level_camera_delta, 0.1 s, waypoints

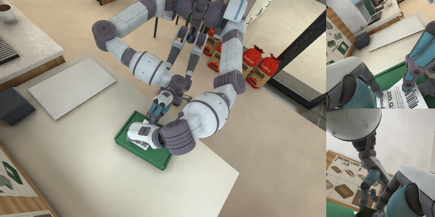R 51 630 291, -41 50 -76, -41 -85 -34, 0, tips 24 45 152, 25 70 154, 9 56 79. L 8 644 218, -2 100 1, 95 2 -31, 11, tips 22 -36 153, 23 -81 155, 9 -54 93. Base. Camera 740, 14 85 50, 99 -16 0

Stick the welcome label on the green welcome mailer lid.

R500501499500501500500t500500500i499501500m500500500 L501504499500502500509t499507501i499498501m500501500 B501500500
